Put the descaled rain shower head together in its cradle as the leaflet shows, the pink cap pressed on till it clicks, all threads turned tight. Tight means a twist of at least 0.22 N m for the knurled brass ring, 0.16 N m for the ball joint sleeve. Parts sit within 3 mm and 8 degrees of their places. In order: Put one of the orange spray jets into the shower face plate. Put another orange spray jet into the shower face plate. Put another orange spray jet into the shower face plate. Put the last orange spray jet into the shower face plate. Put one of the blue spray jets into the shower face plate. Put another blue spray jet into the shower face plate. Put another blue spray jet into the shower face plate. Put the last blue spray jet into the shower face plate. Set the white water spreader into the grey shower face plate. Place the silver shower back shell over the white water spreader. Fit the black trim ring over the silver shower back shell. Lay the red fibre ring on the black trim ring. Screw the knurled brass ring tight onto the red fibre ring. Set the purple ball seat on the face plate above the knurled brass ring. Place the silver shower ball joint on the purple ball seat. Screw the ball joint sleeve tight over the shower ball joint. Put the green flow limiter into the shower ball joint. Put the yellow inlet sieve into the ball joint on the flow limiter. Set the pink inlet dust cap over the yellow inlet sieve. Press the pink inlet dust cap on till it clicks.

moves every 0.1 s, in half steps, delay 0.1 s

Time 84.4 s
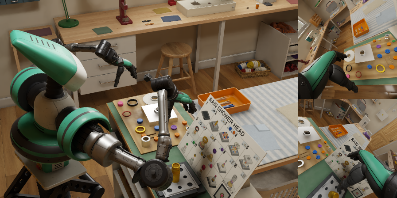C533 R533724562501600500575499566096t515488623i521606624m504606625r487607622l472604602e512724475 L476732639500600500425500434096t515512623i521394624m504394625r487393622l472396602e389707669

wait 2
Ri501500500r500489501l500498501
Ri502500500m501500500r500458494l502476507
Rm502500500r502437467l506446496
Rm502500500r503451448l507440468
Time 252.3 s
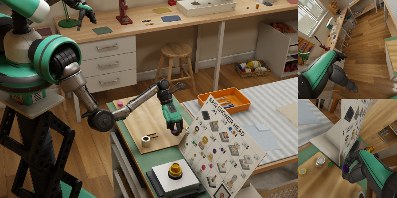C533 R534771592500600501549500413025t514526625i524565626m506567625r490540559l479540553e453738565 L421695719500600500440500420096t515512623i521394624m504394625r487393622l472396602e335688723

R497454390498498500500
R497458390
R499462388500498500500r500501499l500501499
R499470388
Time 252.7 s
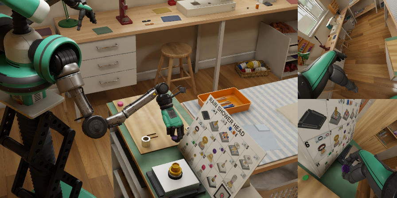C533 R534762570500600500550500414024t515527624i524565626m506567625r490541558l478541552e448735552 L421694719500600500440500420096t515512623i521394624m504394625r487393622l472396602e335688723

R497478386
R497484384e467484455
R497490386e469484457
R497492390500498500500
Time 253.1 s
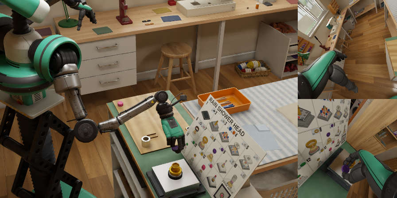C533 R533759547500600500550500414024t515527624i524565626m506567625r490542557l478542552e441732543 L421694719500600500440500420096t515512623i521394624m504394625r487393622l472396602e335688723

R498504410
R501512442
R499518472
R500512490
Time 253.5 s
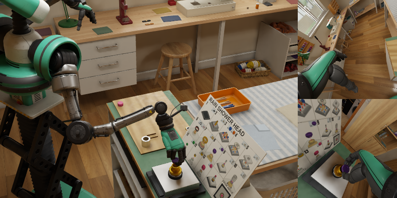C533 R532761534500600501551501414024t515527624i524565626m506567625r490542557l478542552e437732540 L421694719500600500440500420096t515512623i521394624m504394625r487393622l472396602e335688723

R500504498498500500500
hold
hold
R500506502
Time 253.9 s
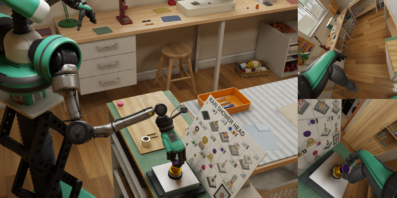C533 R532761533500600500551500414024t515527624i524565626m506567625r490542557l478542552e437732540 L421695719500600500440500420096t515512623i521394624m504394625r487393622l472396602e335688723

R500514504
R500518504
R500514502
hold
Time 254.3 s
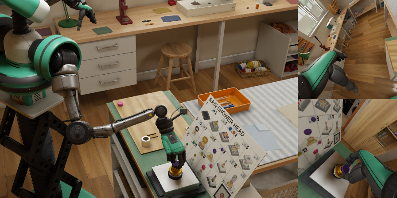C533 R533764534500600500551500414024t515527624i524565626m506567625r490542557l478542552e437732541 L421695719500600500440500420096t515512623i521394624m504394625r487393622l472396602e335688723

R500502500
hold
hold
Rt501504499i500498499m500498499
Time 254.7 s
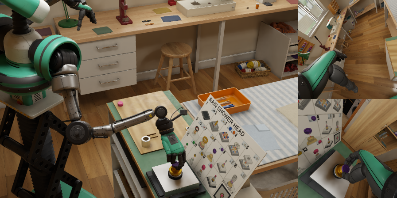C533 R533764534500600500551500414024t515526624i524565626m506567625r490542557l478542552e437732541 L421694719500600500440500420096t515512623i521394624m504394625r487393622l472396602e335688723

Rt500500501i500499500m500499500
Rt500499500i500501500m500501500
Rt500499500i500502500m500502500
Rt500498499i500503500m500503500
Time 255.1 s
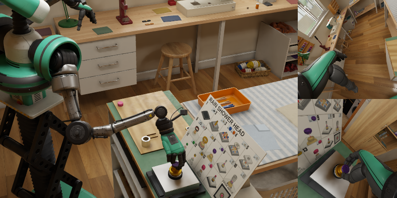C533 R533764534500600500551500414028t515524625i524567626m506568625r490542557l478542552e437732541 L421695719500600500440500420096t515512623i521394624m504394625r487393622l472396602e335688723

Rt500497500i500503500m500503500
R500496500t500496500i500506500m500504500r500499502l500499501
R500490500r500499504l501498505
R500474502500498500500i500503500
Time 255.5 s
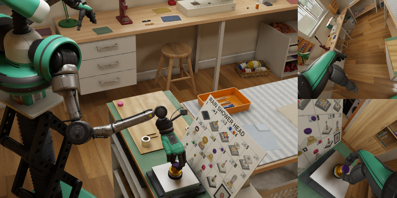C533 R533764534500600500551500414036t514521625i524572626m506572625r490541559l478540554e437732541 L421695719500600500440500420096t515512623i521394624m504394625r487393622l472396602e335688723

R500462508500496500500t501500500i500500499l500500503
R499458528498486502500i500499500r500500502l500500502
R499462548496474504500e508486488
R500472564496466506500r500500502l500500502
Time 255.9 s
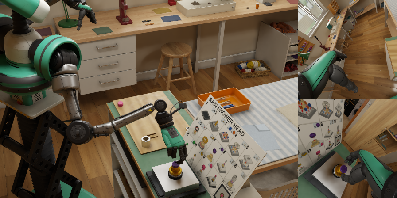C533 R533756539499600499559499419037t515521624i524572625m506573625r490541563l478540558e438731540 L421694719500600500440500420096t515512623i521394624m504394625r487393622l472396602e335688723

R500482570496462506500r500500502
R500490572496462506500r500500502l500500501
R500490572494462506500r500500502
R500488574494462504500
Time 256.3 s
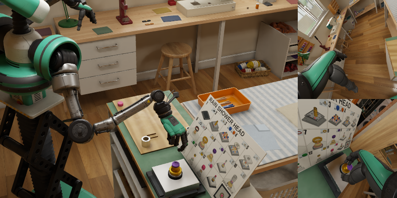C533 R533753553495600494578500437037t515521624i524572626m506573625r490541565l478540559e440729539 L421695719500600500440500420096t515512623i521394624m504394625r487393622l472396602e335688723

R498490574494462504500l501499501
R498490572496462504500e516486494
R500490572496462504500
R500488572494462502500
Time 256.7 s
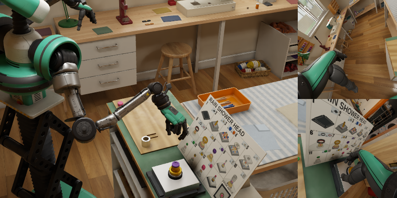C533 R533751568495599488592500460037t515521624i524572626m506573625r490541566l479539560e443727538 L421694719500600500440500420096t515512623i521394624m504394625r487393622l472396602e335688723

R502490572494462502500
R506490572494460502500
R510490572494460502500
R516488570492462500500
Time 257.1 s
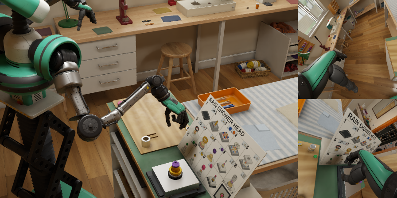C533 R534749582497598482599500487037t515521624i524572626m506573625r490541566l479539560e449724539 L421695719500600500440500420096t515512623i521394624m504394625r487393622l472396602e335688723

R524488569494462500500e546474509
R530490569494462500500e550470511
R536490569494462500500e550470517
R540490569494462498500e551468521
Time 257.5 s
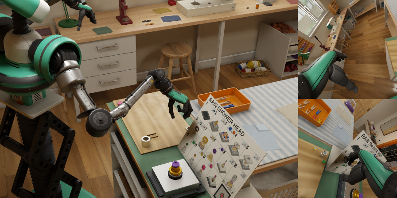C533 R540747596503597477599501513037t515521624i524572626m506573625r490541566l479539560e459718541 L421695719500600500440500420096t515512623i521394624m504394625r487393622l472396602e335688723

R544490569494462498500
R546506567494462498500
R544526563496464496500
R531562543498474496500
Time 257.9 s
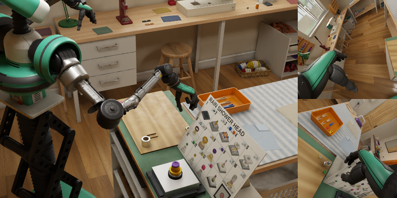C533 R549748609510596473592501538037t515521624i524572626m506573625r490541566l479539560e469712546 L421695719500600500440500420096t515512623i521394624m504394625r487393622l472396602e335688723

R519592524500486498500
R506608508
R500602502
R498580500
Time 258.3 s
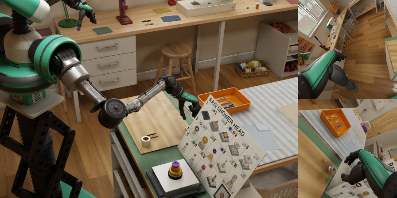C533 R552767612512596473590501544037t515521624i524572626m506573625r490541566l479539560e468717550 L421695719500600500440500420096t515512623i521394624m504394625r487393622l472396602e335688723

R500554500
R500528500
hold
hold
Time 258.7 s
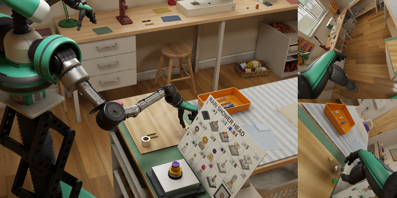C533 R552775612512596474590500544037t515521624i524572626m506573625r490541566l479539560e467720552 L421695719500600500440500420096t515512623i521394624m504394625r487393622l472396602e335688723

hold
R500514500
R498528500t500503500i500496500m500497500
R498534500t500505500i500494500m500495500
R500528500t500505500i500494500m500495500
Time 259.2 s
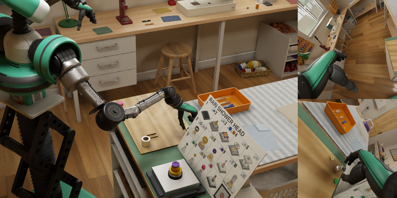C533 R552778612512596474590500544033t515522624i524570626m506571625r490541566l479539560e466722553 L421695719500600500440500420096t515512623i521394624m504394625r487393622l472396602e335688723

R500518500t500505500i500494500m500495500
Rt500504500i500494500m500495500e502496500
Rt500504500i500494500m500495500
Rt500505500i500494500m500495500
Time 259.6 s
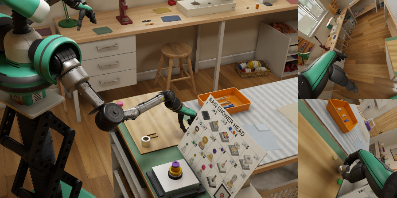C533 R552781612512596474590500544021t515528625i524563626m506565625r490541566l479539560e466721553 L421694719500600500440500420096t515512623i521394624m504394625r487393622l472396602e335688723

Rt500502499i500498499m500499499
Rt500506498i499497498m500498498r500500499l500500499
Rt500511497i499496498m500496498r500500497l500500497
Rt501512496i499494498m500495498l501500497
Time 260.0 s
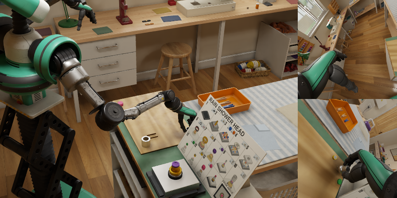C533 R552782612512596474590500544018t515529624i524561625m506564625r490541565l479539559e466722553 L421695719500600500440500420096t515512623i521394624m504394625r487393622l472396602e335688723

Rt501511497r500500497
Rm500494498r500500497l501501497
hold
R500496500r500500497l500500498
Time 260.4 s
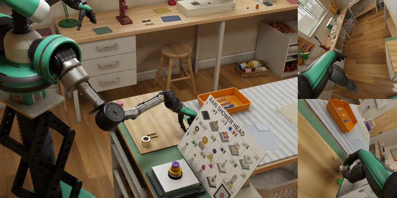C533 R552781612513596474590500544017t515530624i524560625m506564625r490541561l480539555e466722553 L421695719500600500440500420096t515512623i521394624m504394625r487393622l472396602e335688723

Rr500500497l500500498
hold
hold
R500484500r499501498l500501499
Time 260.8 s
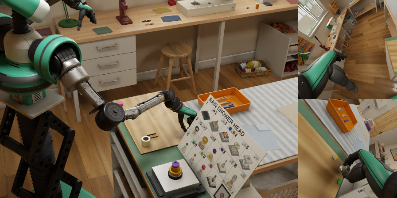C533 R552781612513596474590500544017t515530624i524560625m507564625r491540558l479540553e466721553 L421695719500600500440500420096t515512623i521394624m504394625r487393622l472396602e335688723

R500464500
R500436500
R498416500r500501499l500501499
R500398500
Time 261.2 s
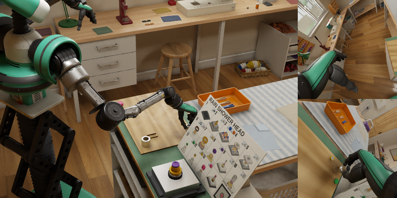C533 R552773612513596474590500544017t515530624i524559625m507564625r490541557l479541552e467718550 L421695719500600500440500420096t515512623i521394624m504394625r487393622l472396602e335688723

R498392498
R490396486
R475408471
R459438447
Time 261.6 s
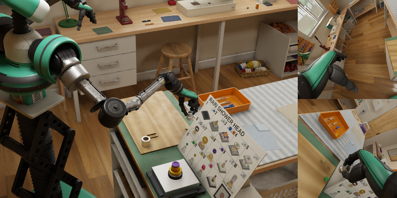C533 R550752611513596474590500544017t515530624i524559625m507564625r490542556l478541551e468712545 L421695719500600500440500420096t515512623i521394624m504394625r487393622l472396602e335688723

R444468425
R440494409
R444504403
R452510399
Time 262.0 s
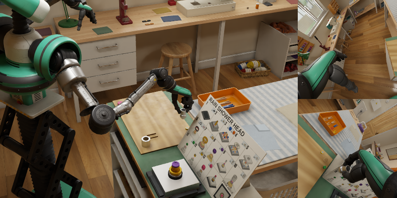C533 R540746596513596474590499544017t515530624i524559625m507564625r490542556l478541551e453717535 L421695719500600500440500420096t515512623i521394624m504394625r487393622l472396602e335688723

R461510395
R473510391500500502500
R485510390
R493510390
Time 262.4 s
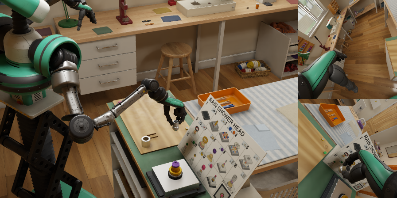C533 R532748575513596474590500544017t515530624i524559625m507564625r490542556l478541551e436721529 L421695719500600500440500420096t515512623i521394624m504394625r487393622l472396602e335688723

R499508390
R499508390e455488479
R499508392
R500508396
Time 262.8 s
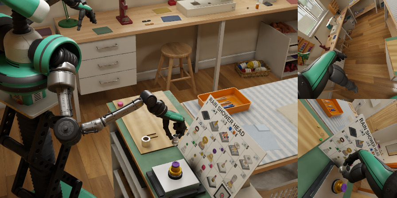C533 R532750553512596474590500544017t515530624i524559625m507564625r490542556l478541551e426719526 L421695719500600500440500420096t515512623i521394624m504394625r487393622l472396602e335688723

R502508406
R500510432
R499514458t502511497i499496499m499493497r500501499
R500510482
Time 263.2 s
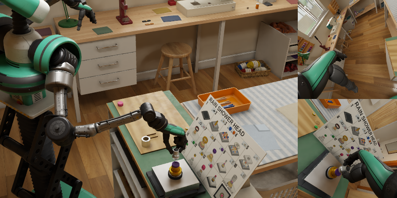C533 R531752536512596474590500544017t515530624i524559625m506564625r490542556l478541551e423718525 L421694719500600500440500420096t515512623i521394624m504394625r487393622l472396602e335688723

R500504494
hold
hold
R500500500502500500500
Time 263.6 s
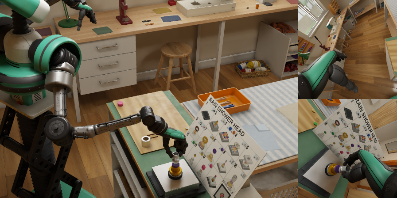C533 R531753534512596474590501544016t516530624i524560625m506563625r490543556l478541551e423718525 L421695719500600500440500420096t515512623i521394624m504394625r487393622l472396602e335688723

R502502500506500500500
R502502500508500502500
R502502500508500502500
R502504500506500502500
